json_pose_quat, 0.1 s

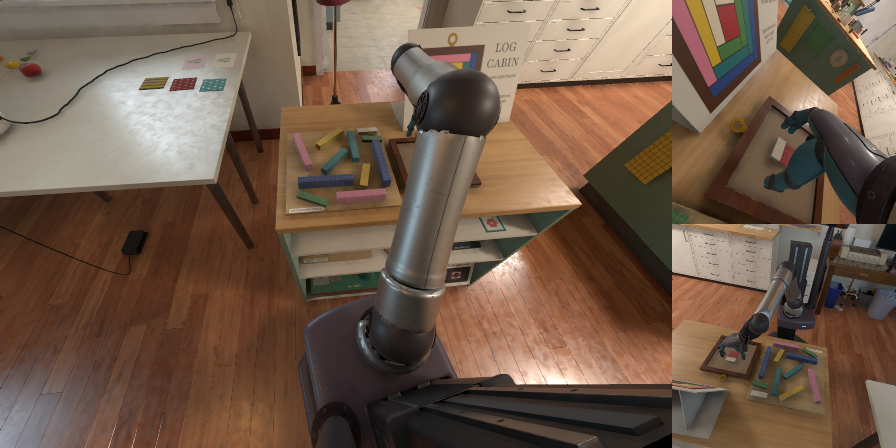R 572 -321 87, 0 0 -100, -17 -98 0, 80, tips 15 -1 125, 24 94 125, 6 94 125, -10 40 66, -21 39 59. Base. Camera 10 133 559, 53 -15 -83, -28 -96 0
{"arm": {"position": [0.572, -0.321, 0.087], "rotation": [0.002, -0.996, 0.087, 0.000], "gripper": 0.080, "thumb": [0.015, -0.001, 0.125], "index": [0.024, 0.094, 0.125], "middle": [0.006, 0.094, 0.125], "ring": [-0.010, 0.040, 0.066], "little": [-0.021, 0.039, 0.059]}, "base": [0.000, 0.000, 0.000]}

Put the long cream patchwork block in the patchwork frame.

{"arm": {"position": [0.620, -0.278, 0.089], "thumb": [0.015, -0.001, 0.124], "little": [-0.021, 0.039, 0.060]}}
